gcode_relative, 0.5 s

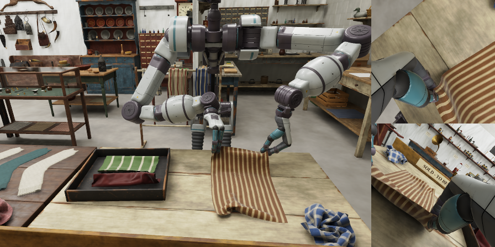R 486 29 886, 37 0 -93, 92 14 37, 0, tips 19 48 154, 26 64 155, 6 64 154. L 492 239 893, 0 -71 -71, 0 -71 71, 0, tips 22 -55 153, 29 -70 157, 6 -59 154. Base. Camera 1499 11 1402, -93 -11 -36, -11 99 -2

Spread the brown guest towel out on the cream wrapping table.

T1 G91 G1 X-35.0 Y-0.1 Z-29.8
T2 G91 G1 X-34.3 Y0.0 Z-28.6
